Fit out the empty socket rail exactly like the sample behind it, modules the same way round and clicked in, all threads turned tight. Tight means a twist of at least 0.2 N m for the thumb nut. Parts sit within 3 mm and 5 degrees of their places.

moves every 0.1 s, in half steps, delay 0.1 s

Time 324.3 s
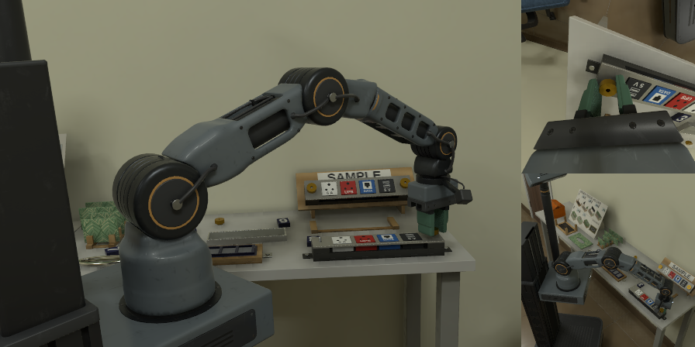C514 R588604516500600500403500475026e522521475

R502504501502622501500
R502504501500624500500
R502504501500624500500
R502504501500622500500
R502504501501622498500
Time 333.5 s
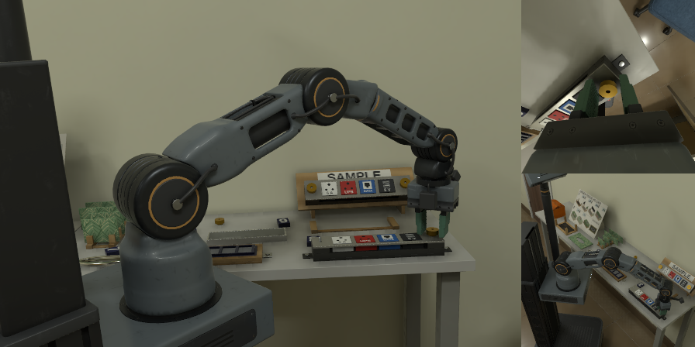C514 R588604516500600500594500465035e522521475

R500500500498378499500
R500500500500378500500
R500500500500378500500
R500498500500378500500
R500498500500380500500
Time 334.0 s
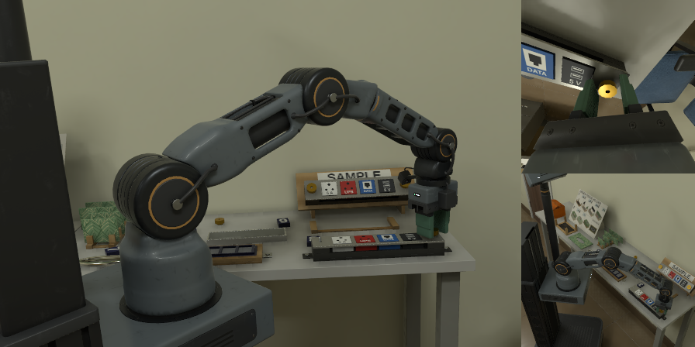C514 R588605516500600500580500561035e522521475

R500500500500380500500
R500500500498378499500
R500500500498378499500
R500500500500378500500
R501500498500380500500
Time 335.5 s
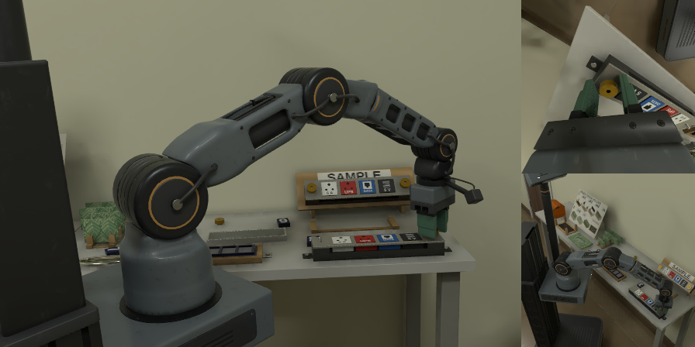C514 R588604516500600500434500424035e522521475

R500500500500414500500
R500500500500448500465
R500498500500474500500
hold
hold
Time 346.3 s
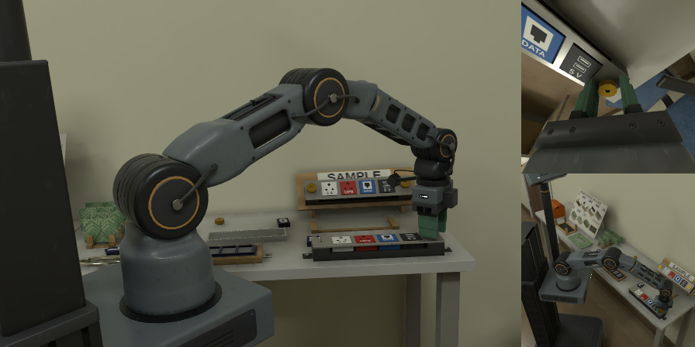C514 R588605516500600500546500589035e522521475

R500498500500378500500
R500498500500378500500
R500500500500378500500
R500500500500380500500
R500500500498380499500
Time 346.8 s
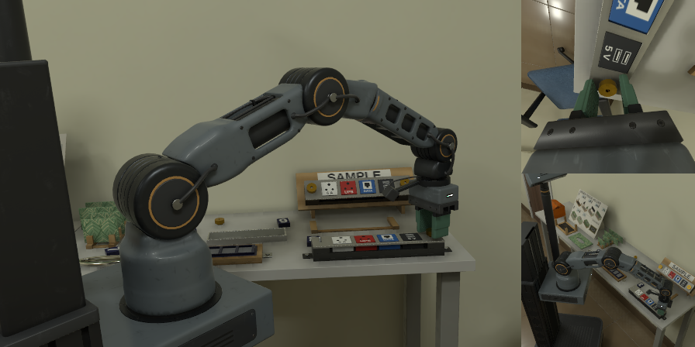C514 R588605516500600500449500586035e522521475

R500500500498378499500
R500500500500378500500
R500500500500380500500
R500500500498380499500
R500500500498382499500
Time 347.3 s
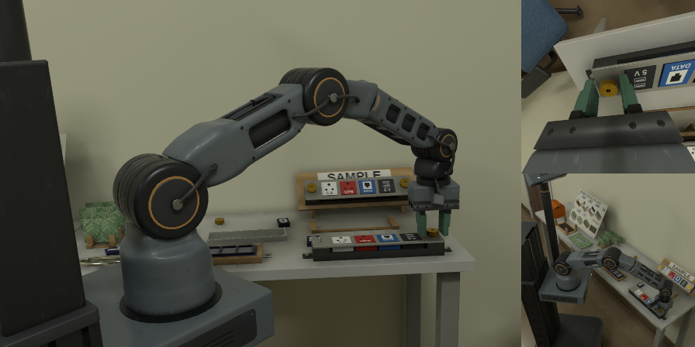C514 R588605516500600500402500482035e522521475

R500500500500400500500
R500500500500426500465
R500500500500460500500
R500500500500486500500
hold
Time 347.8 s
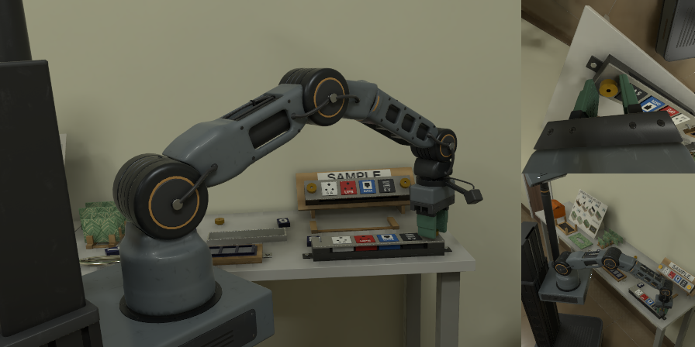C514 R588605517500600500427500432031e522521475

hold
hold
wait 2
R502500501500550500500
R502500501500598500500
R502500501500620500500
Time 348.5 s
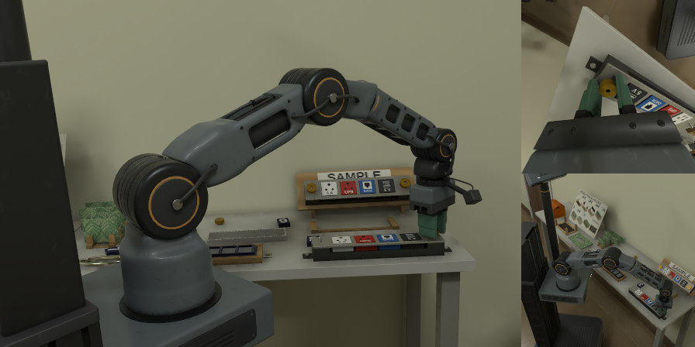C514 R588605516500600500413500451025e522522475

R502500501500622500500
R500500500500622500500
R500500500500622500500
R500500500500624500500
R500500500501622498500
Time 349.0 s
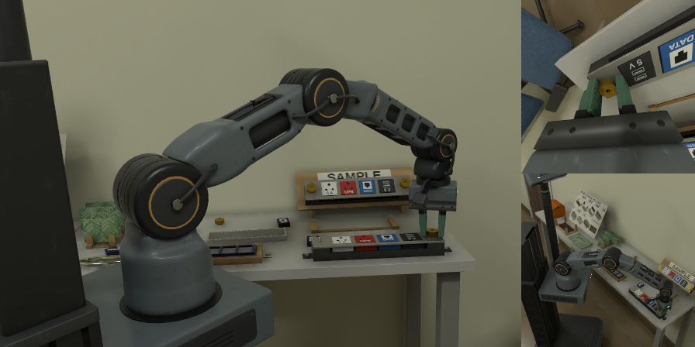C514 R588605516500600500417500556025e522522475

R500500500501622498500
R500500500500622500500
R500500500502622501500
R500500500502620501500
R500500500500620500500
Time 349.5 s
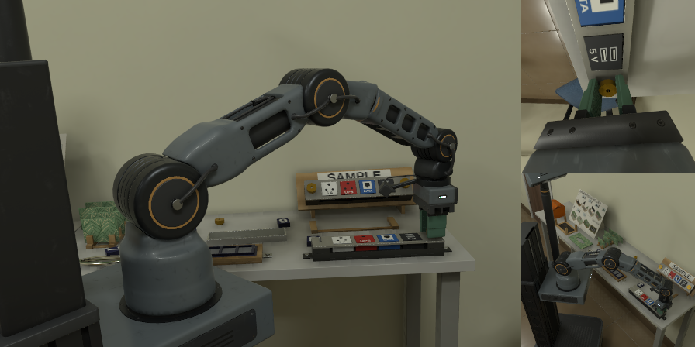C514 R588605516500600500504500600025e522522475

R500500500500622500500
R500500500500622500500
R499500502501618498500
R499500502501596498500
R502500501502574501500
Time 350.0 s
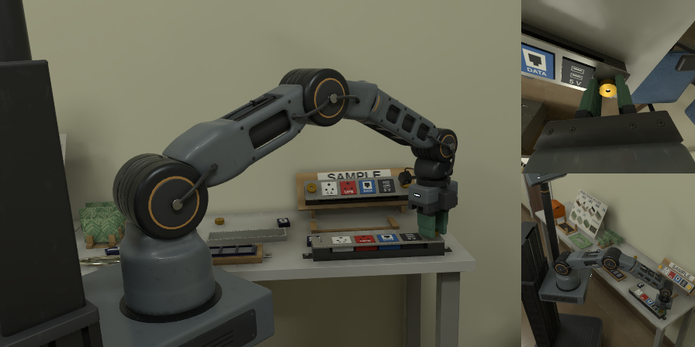C514 R588605516500600500594500533025e522521475

R502500501502564501500
R500500500500566500500
R500500500500566500500
R500500500500566500500
R500500500500568500500
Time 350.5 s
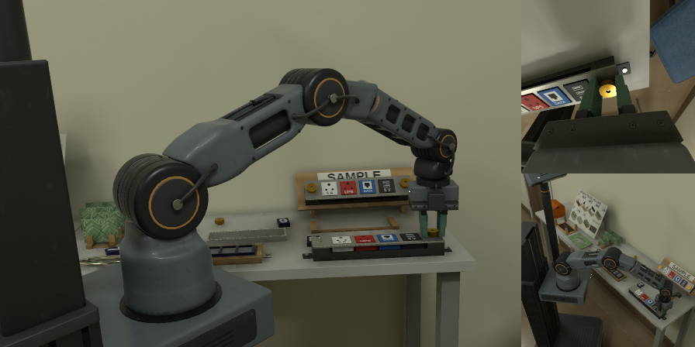C514 R588605517500600500597500474024e522522475

R500500500500564500500
R500500500500542500500
R500500500500520500500
hold
hold
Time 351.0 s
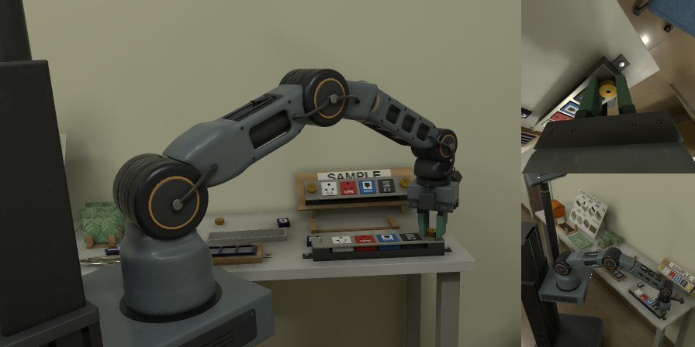C514 R588605517500600500582500442025e522522475

R500500500500502500520
hold
hold
hold
hold
hold
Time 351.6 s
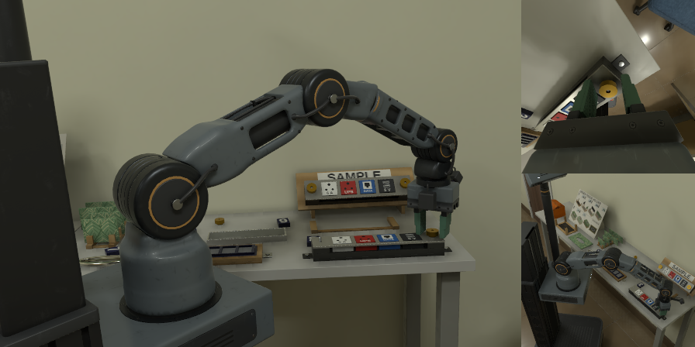C514 R588605517500600500581500441044e522522475

hold
hold
R500472500
R495446502501496498500
R473436516507476494500
R446448531511454487500
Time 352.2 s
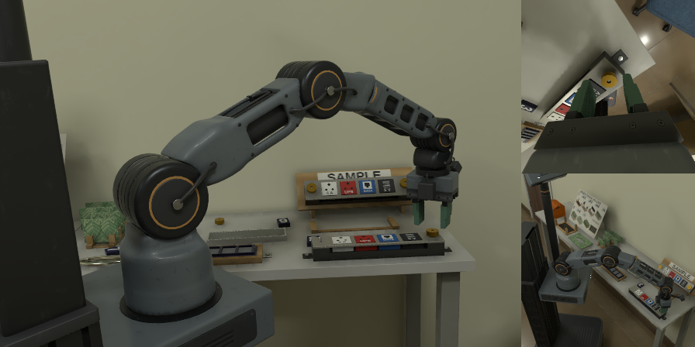C514 R586596518502600502585500447045e519515474

R425466543514434480500
R412486548515422476500
R408496553513418471500
R407496555510420467500
R403496554506420466500
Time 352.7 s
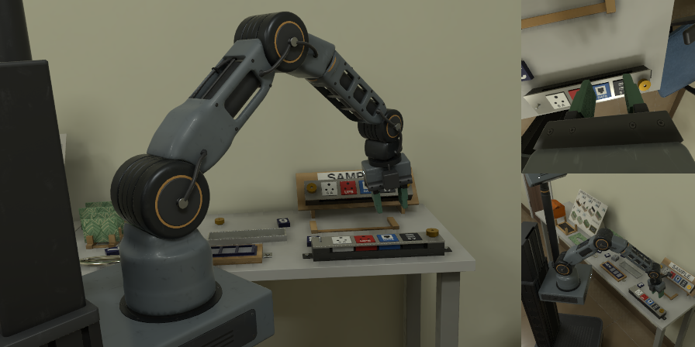C514 R563591531518596521597479511045e502496474

R401498553502420467500
R396498556497420467500
R391498558494418470500
R387500558491418473500
R386502560487418476500
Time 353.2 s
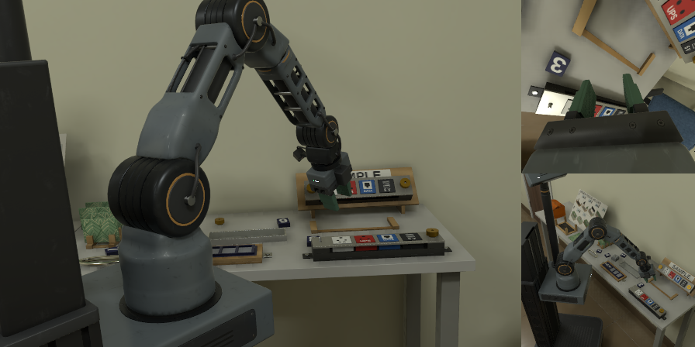C514 R538591544525591534560458568045e490489475

R384504560487420478500
R382504559489420479500
R382504559491420479500
R382504559491420478500
R382504561491420478500
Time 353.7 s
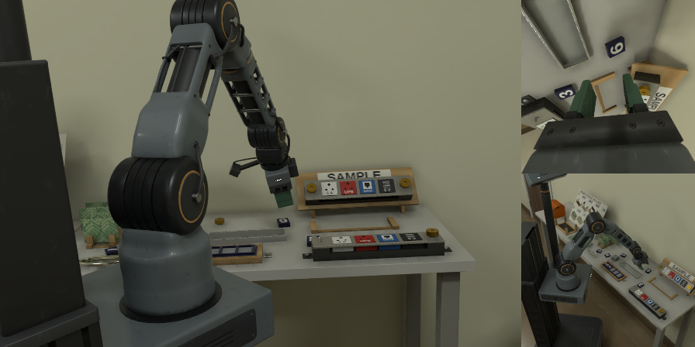C514 R504592561515590541480463591045e476489482

R382502561494418476500
R382504559494418475500
R387508556494420476500
R401518553482422480500
R421532546466426481500
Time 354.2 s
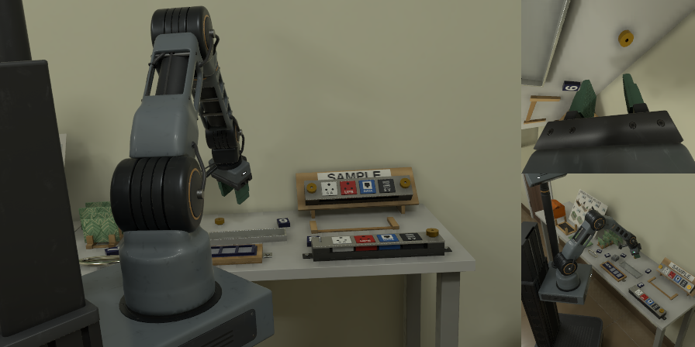C514 R476593575505591542422478558045e467492489

R448544536454436487500
R472548524449448494500
R489538513456464499500
R496526505468478499500
R499512502485488501500
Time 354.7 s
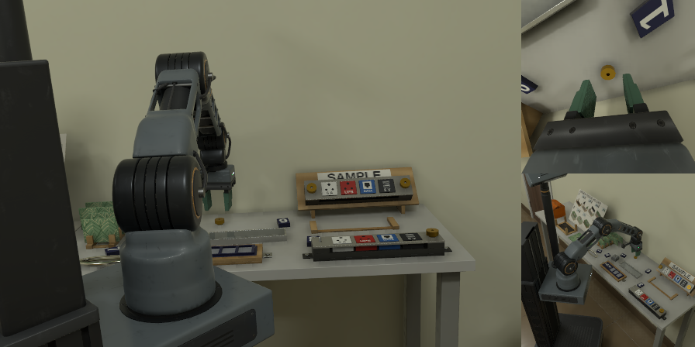C514 R466604582500600502401500516045e463515506

R502504501496496500500
hold
hold
R500516500
R500534500
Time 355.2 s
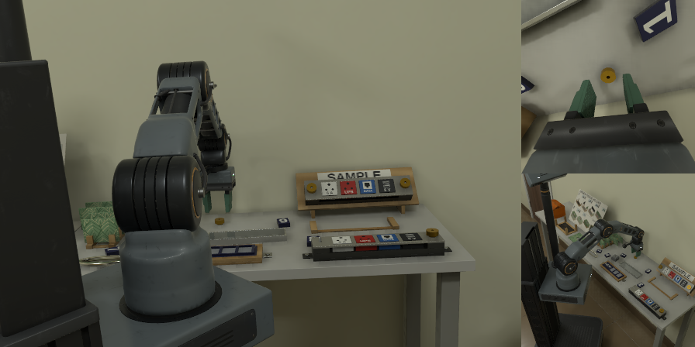C514 R466606582500600500401500514045e463517507

R500540500
R500534500
R500518500
hold
R500500500
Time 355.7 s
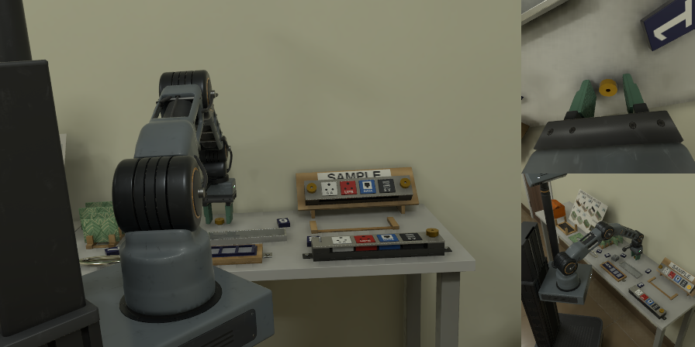C514 R466613582500600500401500515045e463520509

hold
R500500500500500500460
R500500500500500500460
R500500500500500500460
hold
R501498498500500500460
R501498498500500500466
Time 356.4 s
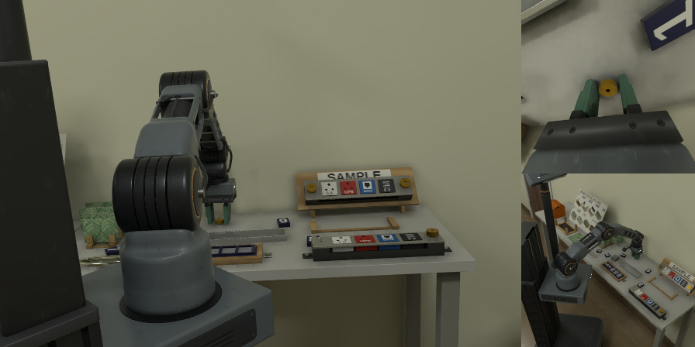C514 R466613582500600500401500515030e463521509

hold
hold
hold
R500500500
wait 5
R500476500
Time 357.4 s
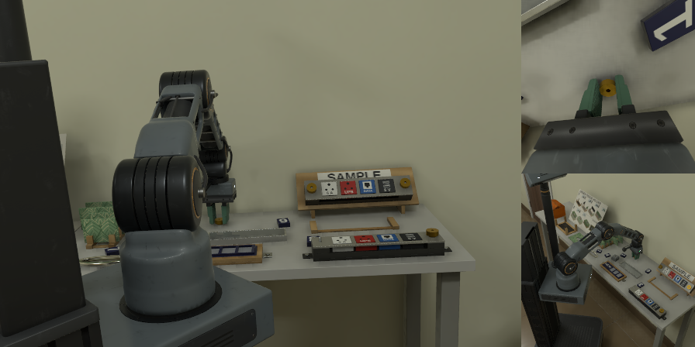C514 R466613582500600500401500515024e463520509

R503448499500498500500
R509424493505490498500
R520418482512478496500
R538430465524458492500
R557452451535440485500
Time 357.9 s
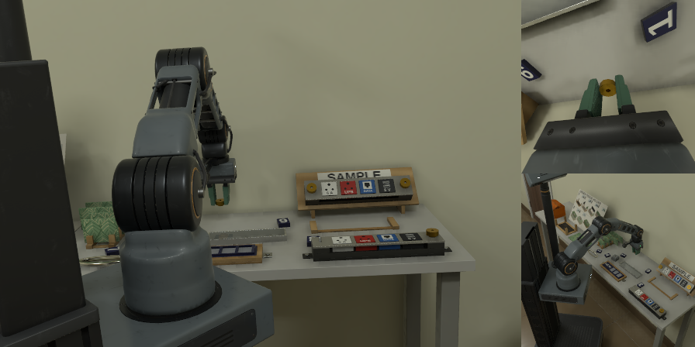C514 R469597580502600507400501503024e463509503

R566468441536432477500
R568474438529430472500
R567480435521428467500
R570484432514426462500
R571490428504426461500
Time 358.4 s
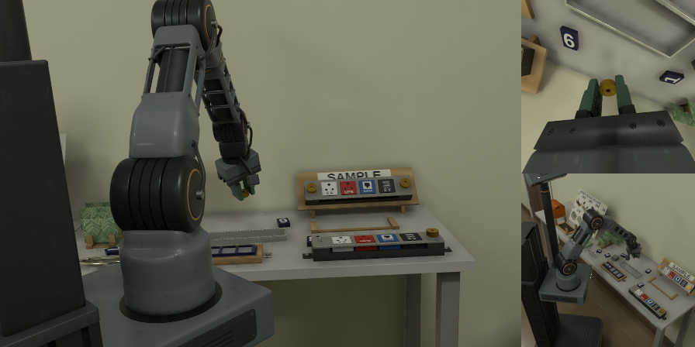C514 R488589562510592539426533441024e470486481

R572496426494428459500
R573502425484428462500
R573506425476428466500
R571512424472426473500
R569516423468426477500
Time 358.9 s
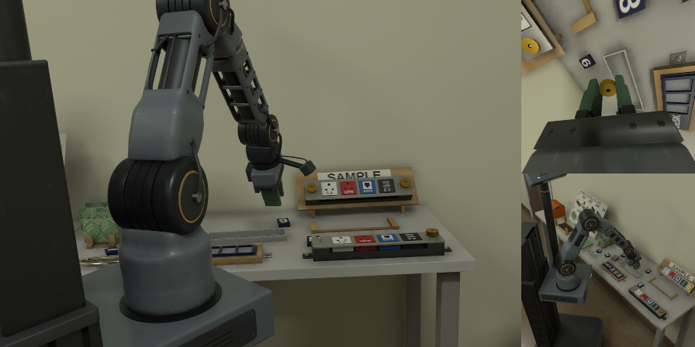C514 R507590542513593534491536407024e476482471

R566520424462426486500
R564524425460428494500
R560524430461430501500
R553524437464438504500
R539518453473452505500
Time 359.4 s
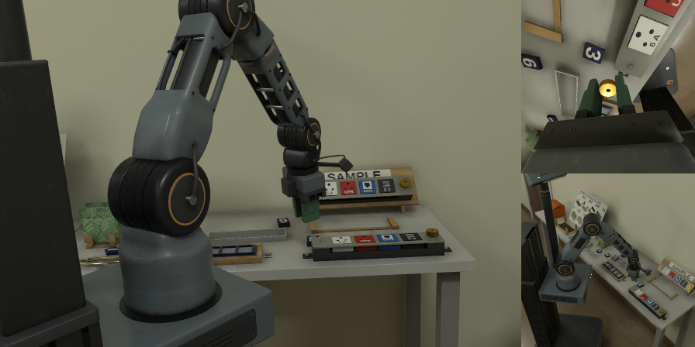C514 R522595524504599511548508412024e484484471

R526512469481468506500
R512504485490484503500
R504500495
hold
hold
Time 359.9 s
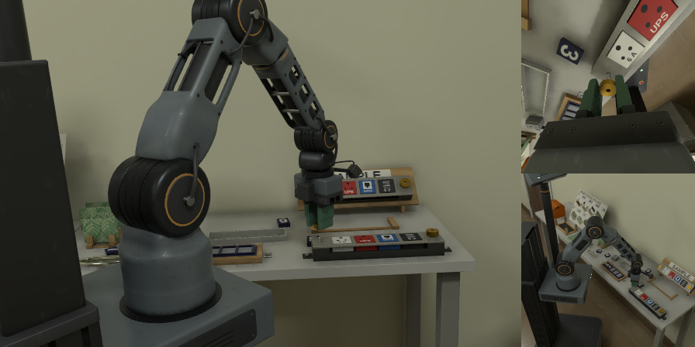C514 R527597519500600500564500423024e489487472

R500510500
R501518498
R501520498
R500516500
R498514499
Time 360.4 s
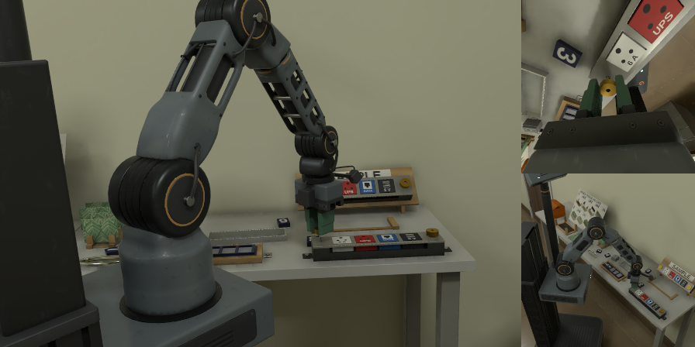C514 R527600518500600500564500423024e490488473

R498512499
R498512499
R500514500
hold
hold
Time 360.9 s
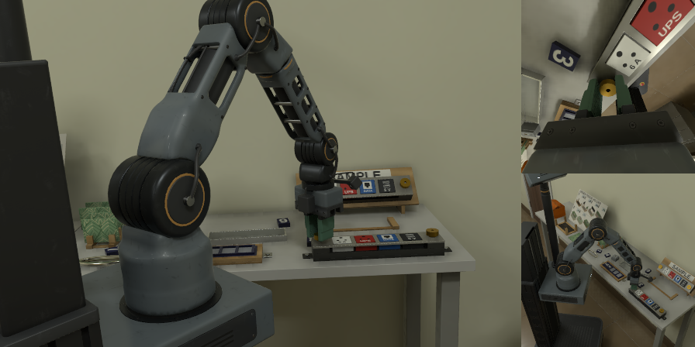C514 R527603518500600500564500423024e491490475

R500504500500548500500
R500504500500598500500
R500504500500620500500
R500504500502624501500
R500504500502624501500
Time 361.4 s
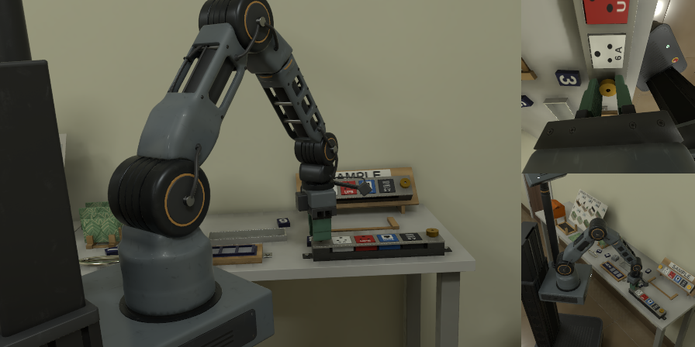C514 R527603518500600500491500400024e491490475

R500504500502622501500
R500504500502622501500
R500504500502624501500
R500504500502624501500
R500504500500622500500
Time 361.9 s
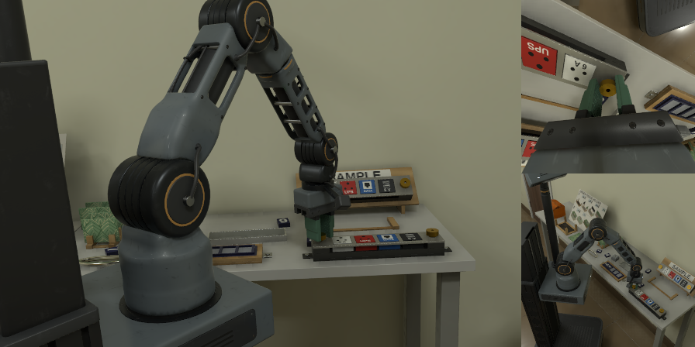C514 R527603518500600500411500455024e491490475

R499504502500622500500
R499504502502624501500
R499504502502624501500
R499504502502622501500
R499504502502622501500
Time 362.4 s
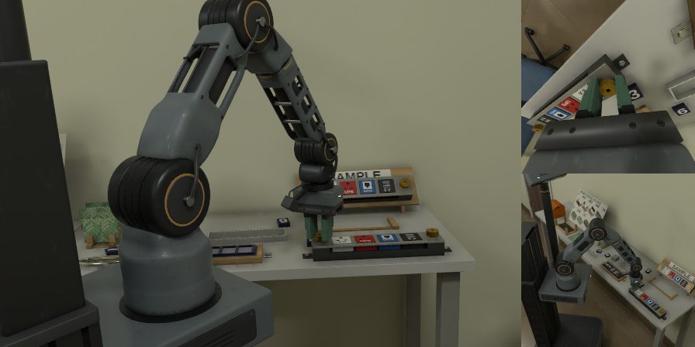C514 R527603518500600500420500560024e491490475

R499504502502624501500
R499504502502624501500
R501504503502622501500
R502504501502622501500
R502504501502624501500
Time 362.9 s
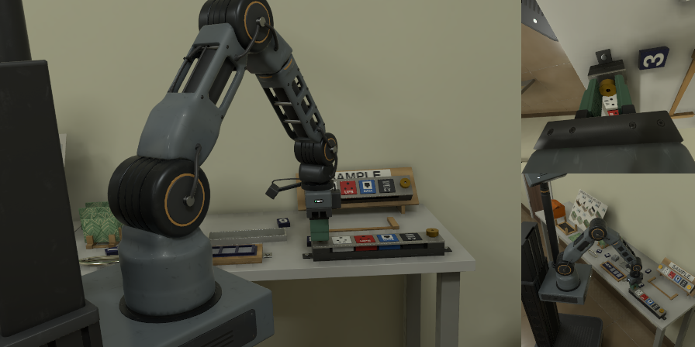C514 R527603518500600500529500596024e491490475

R502504501502624501500
R502504501502622501500
R502504501500622500500
R502504501500624500500
R500504500501624498500
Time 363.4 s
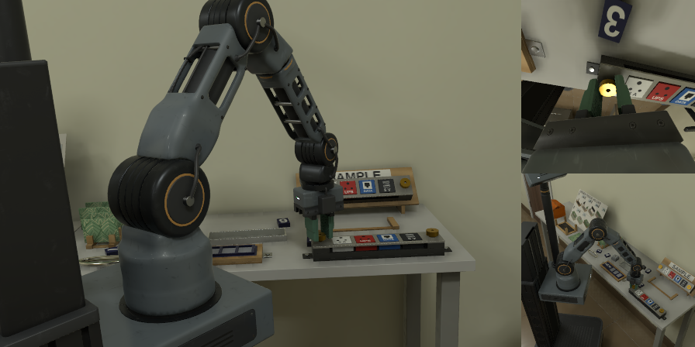C514 R527603518500600500596501526024e492490475

R500504500501616498500
R500504500500584500500
R500504500500546500511
R500504500500520500500
hold
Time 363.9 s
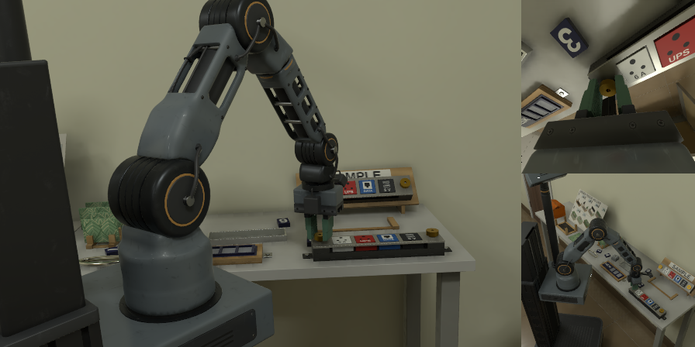C514 R527604518500600500589500453030e492490475

hold
R500498500500492500500
R500500500500450500500
R502500501500406500500
R500500500500384500500
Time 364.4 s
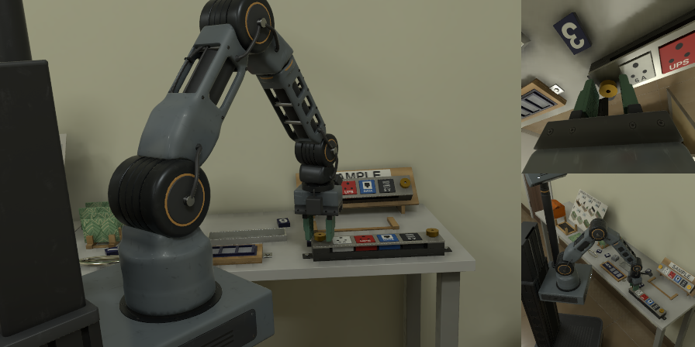C514 R527604518500600500597500476035e492490475

R500500500500380500500
R500500500500378500500
R500500500500378500500
R500500500500378500500
R500500500500378500500
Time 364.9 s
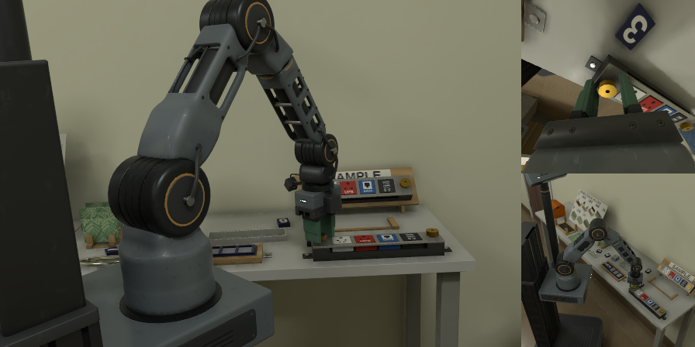C514 R527604518500600500565500576035e492490475

R500500500500378500500
R501500498500380500500
R501500498500380500500
R500500500500378500500
R500500500498378499500
